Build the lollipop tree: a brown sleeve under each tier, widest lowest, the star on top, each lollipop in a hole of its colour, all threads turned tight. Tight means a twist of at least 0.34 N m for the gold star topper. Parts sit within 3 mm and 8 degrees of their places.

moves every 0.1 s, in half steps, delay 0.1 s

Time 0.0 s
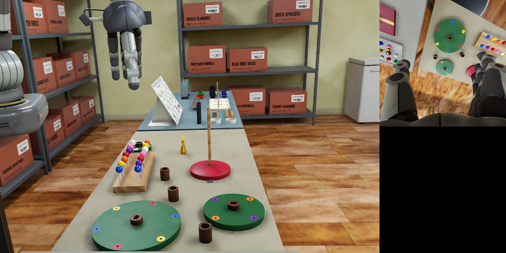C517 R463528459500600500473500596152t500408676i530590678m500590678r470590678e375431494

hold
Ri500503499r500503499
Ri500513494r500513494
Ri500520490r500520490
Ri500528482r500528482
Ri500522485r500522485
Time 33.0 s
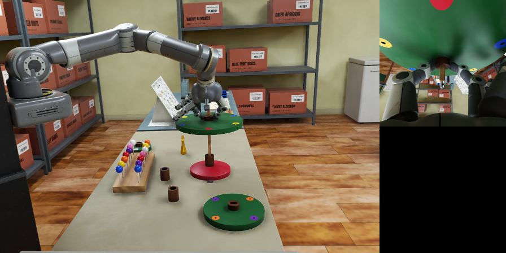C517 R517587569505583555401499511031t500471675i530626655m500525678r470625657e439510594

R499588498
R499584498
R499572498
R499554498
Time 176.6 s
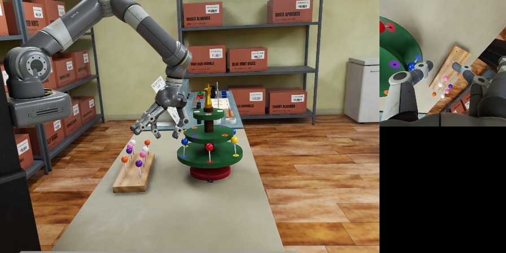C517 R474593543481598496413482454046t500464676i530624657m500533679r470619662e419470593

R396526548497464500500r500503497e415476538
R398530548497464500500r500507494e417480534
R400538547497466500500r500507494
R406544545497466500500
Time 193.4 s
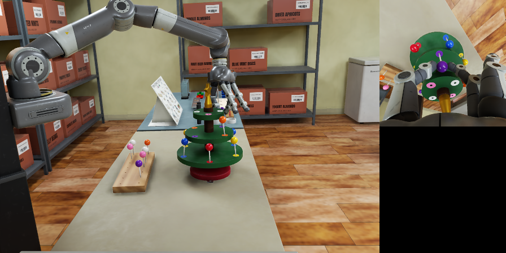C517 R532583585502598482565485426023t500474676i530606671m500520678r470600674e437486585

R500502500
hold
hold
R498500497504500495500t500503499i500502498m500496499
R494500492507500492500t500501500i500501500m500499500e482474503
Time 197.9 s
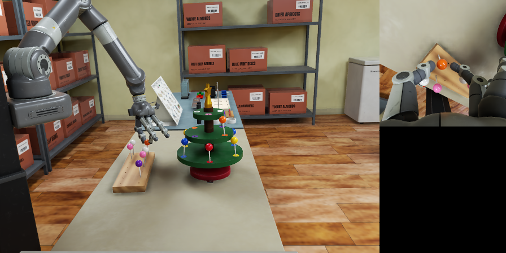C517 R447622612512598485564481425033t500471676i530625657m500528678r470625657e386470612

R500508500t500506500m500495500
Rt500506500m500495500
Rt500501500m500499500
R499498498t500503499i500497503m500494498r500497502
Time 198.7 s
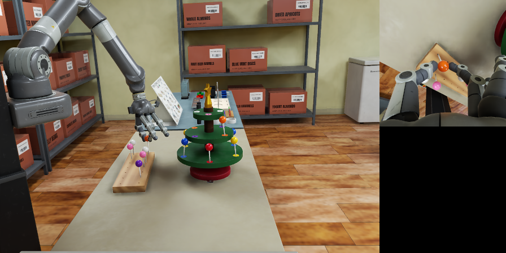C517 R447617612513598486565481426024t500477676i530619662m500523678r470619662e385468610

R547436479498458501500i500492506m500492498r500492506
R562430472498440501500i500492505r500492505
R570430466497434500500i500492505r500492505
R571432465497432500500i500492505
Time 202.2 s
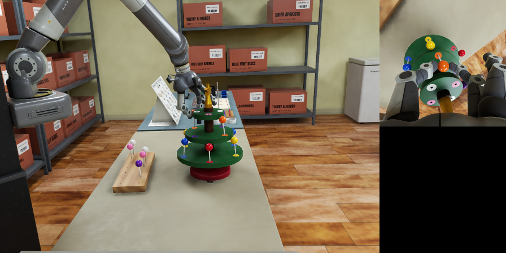C517 R502584584519597516568475569023t500477676i530600673m500523678r470600674e420448554

hold
R503500498504500505500t500504499m500493498
R505502494508500507500t500501499m500498499
R505502494508500507500t500499500m500501500
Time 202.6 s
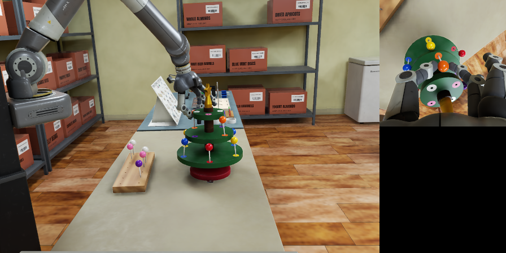C517 R502584584518597517568475569024t500476676i530600673m500523678r470600674e421449553

R502502496505500506500t500498500m500502500
R501500502t500497500m500503500
R500498500t500495500m500504500
R498490497t500489500i500512493m500509500r500512493
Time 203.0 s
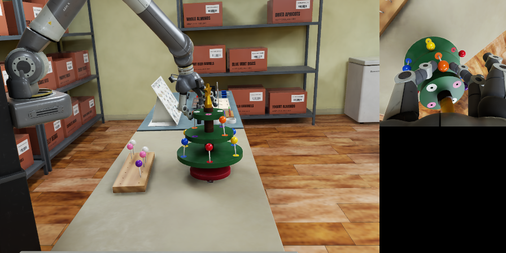C517 R503584584514597520569476568029t500474676i530600673m500526678r470600674e423450550

R495482496t500491500i500518489m500507500r500518489
R487484503i500518488r500519488
R475494510500498500500i500514490r500514490
R448504505500484500500r500509493
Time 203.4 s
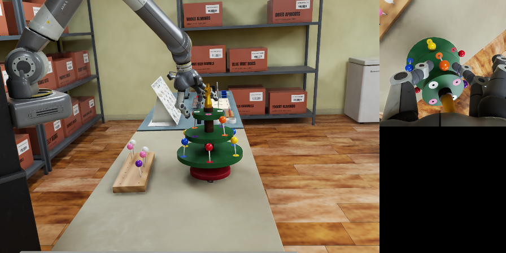C517 R501581584514597520569475568045t500465676i530617663m500533678r470617663e421448549

R424514490498468501500i500506496
R414526470497452500500
R410536456497442500500
R413542446497436500500r500501499
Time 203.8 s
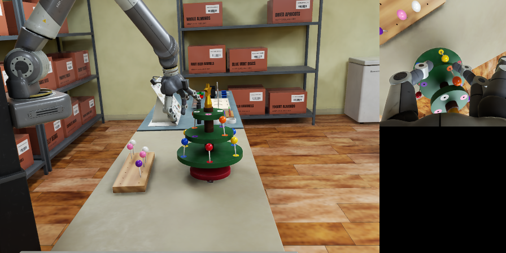C517 R484586580509597522546476585046t500465676i530624657m500534678r470624658e417445544

R416546441497436500500
R421550437496436501500
R423552436496436501500
R425554436497438500500
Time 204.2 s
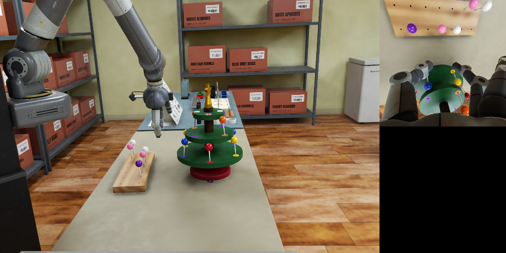C517 R465596566499598521499479598046t500464676i530624657m500534678r470624657e417445533

R430554435499438498500
R438556442499442498500
R449554454497450500500
R467542470497466500500
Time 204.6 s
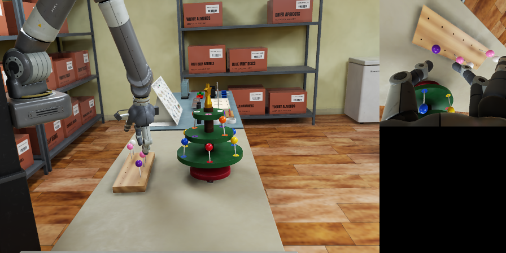C517 R450609553491598518455480587046t500464676i530624657m500534678r470625657e422449522

R485528487499480498500
R495514494500490500500
R499502498498498501500
hold
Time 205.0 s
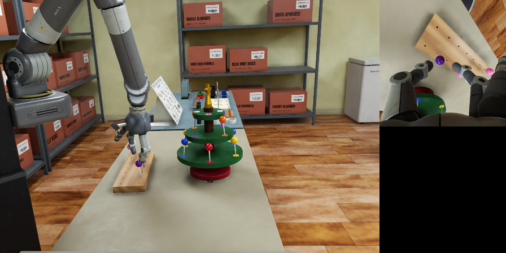C517 R447614550489598516443481580046t500464676i530624657m500534678r470625657e427453519

hold
hold
hold
R500512500t500506500m500494500
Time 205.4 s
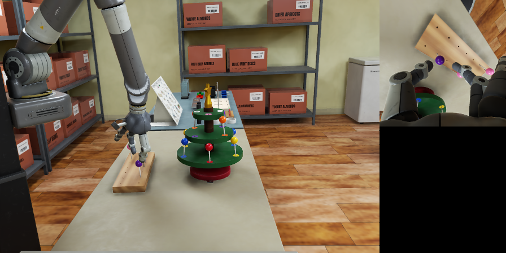C517 R447614550489598515443481580046t500464676i530624657m500534678r470625657e427453520

R500524500
R503534500m500494500
R503538500t500506500m500494500
R500530500t500506500m500494500
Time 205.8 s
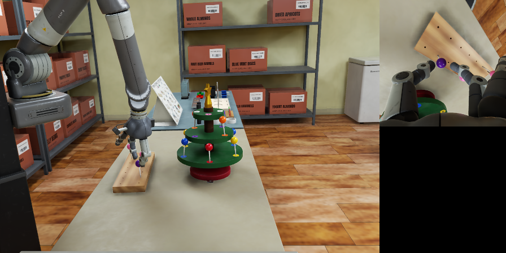C517 R447620550489598516443481580035t500470676i530624657m500528678r470625657e431457521

R498518501t500506500m500494500
R500508500t500506500m500494500
R500504500t500501500m500498500
Rt500503499i500499501m500494498r500498502
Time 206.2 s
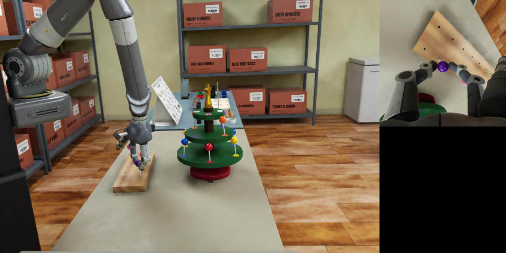C517 R447624550489598516443481580025t500475676i530624657m500523679r470625657e435461521

R500498500t500504498i500494505m500491496r500493506
R498478501i500493506m500491497
R501456502t500506498i500493506m500491497r500492506
R513442500i500492506m500492498r500492506e458458502
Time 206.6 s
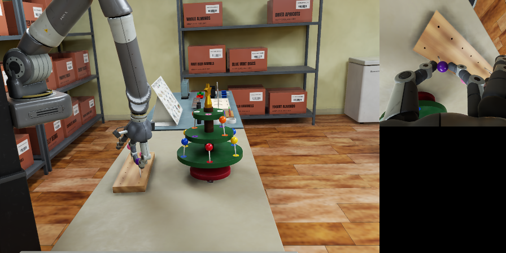C517 R447620550489598515443481580023t500475676i530619662m500522678r470619662e433459521

R533436500i500492506r500492506e457460500
R557428502501500502500r500492505e460468498
R576420500i500494504r500492505
R587418501502500503500r500493504
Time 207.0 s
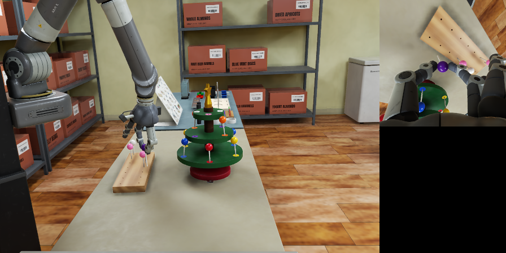C517 R456605550489598516443481580023t500476676i530611668m500522678r470609669e423450521

R589420504r500492504
R592424505i500497502
R592426505501500502500
R593426506
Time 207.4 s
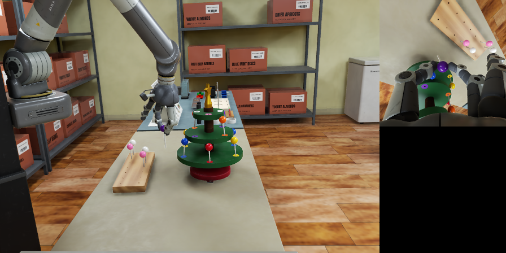C517 R476587551488598517443479580023t500476676i530607671m500522678r470601673e419447521

R595430508501500502500
R591440513500500503500
R581452516
R559472515
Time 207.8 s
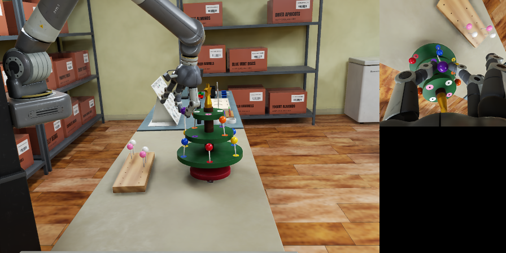C517 R496572553486598517444478580023t500476676i530606671m500522678r470600673e424450522

R537490515
R516498508502500499500
hold
R500500500
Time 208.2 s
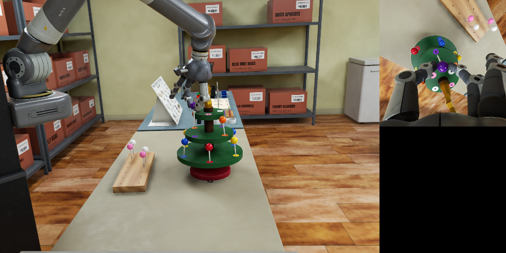C517 R503570556486597517444477580023t500476676i530606671m500522678r470600673e429454524

hold
hold
hold
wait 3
R500514500
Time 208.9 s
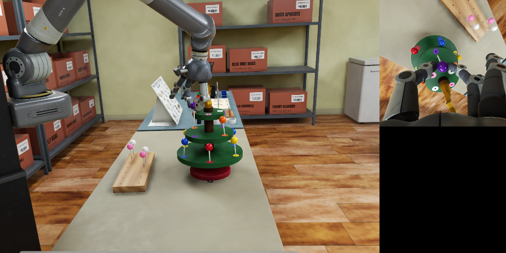C517 R503570556486597518444478580023t500476676i530606671m500522678r470600673e429454524

R500528500500500503500
R502538499
R502540499
R500532500
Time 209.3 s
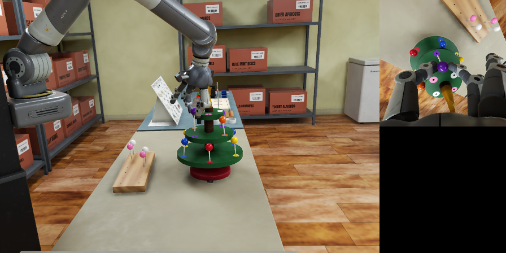C517 R503576555485597517444477580023t500476676i530606671m500522678r470600673e431457524

R498524501500500500500
R500518500
R500516500
R500516500
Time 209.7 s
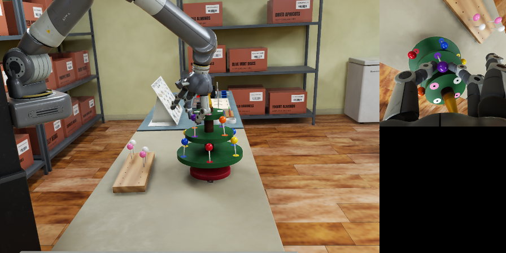C517 R503582556484597517444477580023t500476676i530606671m500522678r470600673e434459523

R500514500
R500508500
R499502498
hold
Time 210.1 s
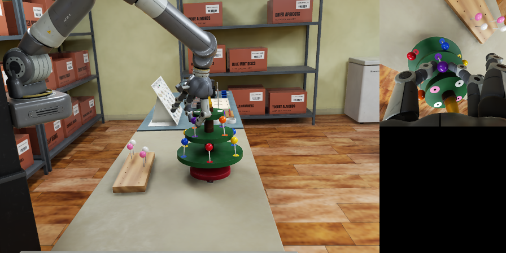C517 R503584556484597517444477580023t500476676i530606671m500522678r470600673e435461523

hold
hold
R502500503496500505500t500504499m500493498
R505502506492500509500t500501500m500498500
R506504508493500508500t500499500m500501500
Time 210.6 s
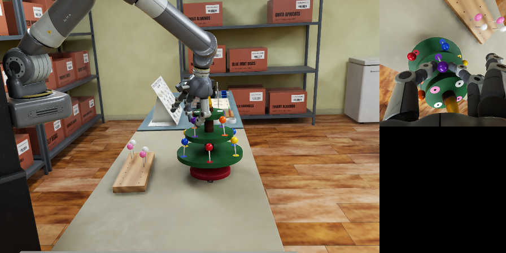C517 R503584556483597517445477580023t500475676i530606671m500522678r470600673e436461524

R504502505495500504500t500498500m500502500
R501500502497500502500t500496500m500503500
R501498502t500495500m500504500
R503490500t500491500i500509494m500509500r500511494
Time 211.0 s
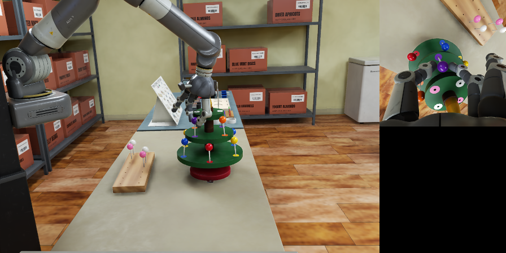C517 R504584556480597513445478581028t500473676i530606671m500524679r470600673e438463526

R502482496i500512492r500515491
R494482492i500515489r500518488
R479492489i500511491r500518487
R448506495500498500500i500508493r500511492
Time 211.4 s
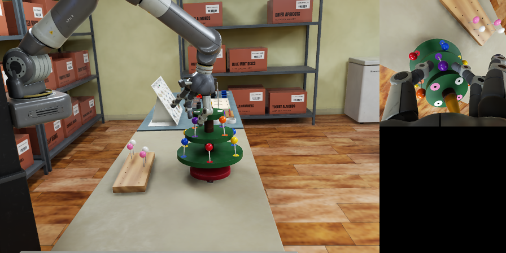C517 R503582555479597513445478581044t500466676i530616664m500533679r470614665e436462526

R424514506500496497500
R411526526500494497500
R407536544502492496500i500504497
R410542554502492496500
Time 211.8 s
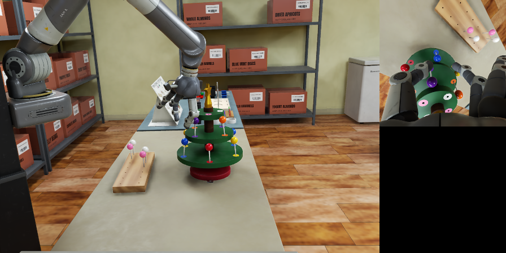C517 R488585557481597512443479579045t500465676i530622660m500533679r470625657e429454526

R413544557502492496500i500502498
R417546559502492496500
R419550562502492496500
R423554564502492496500
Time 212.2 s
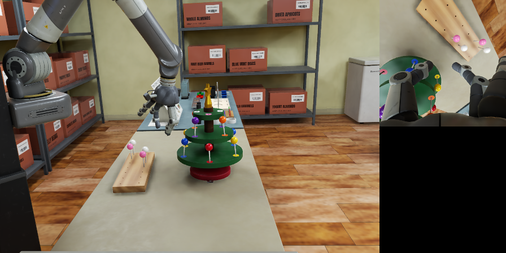C517 R469595570483598512437480575046t500465676i530625657m500533679r470625657e426451531

R428554563503492498500
R436554557503492498500
R447552546502494496500
R466540529502496496500
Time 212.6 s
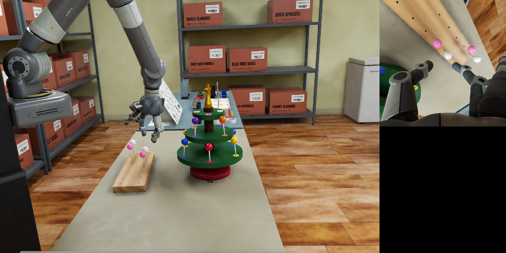C517 R453607584485598513432481571046t500465676i530625657m500533679r470624657e429454540

R484526515
R494514505
hold
R502500499500498500500
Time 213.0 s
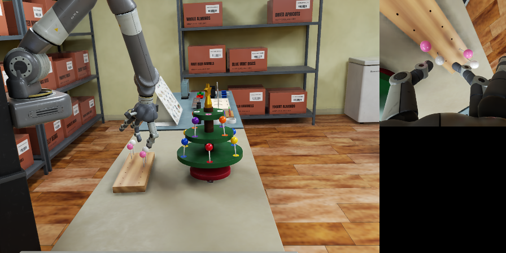C517 R448614588487598513431481570046t500465676i530625657m500533679r470624657e432457545

hold
hold
hold
R500510500t500506500m500494500
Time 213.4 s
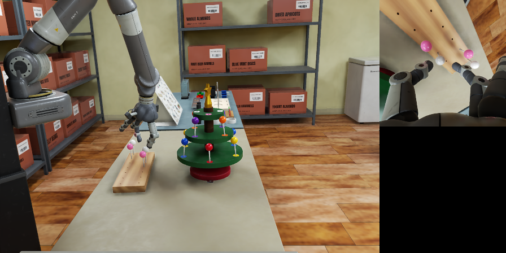C517 R448614588486598513430481569046t500465676i530625657m500533679r470624657e432457545

R500522500
R501532502m500494500
R503536500t500506500m500494500
R502530499t500506500m500494500
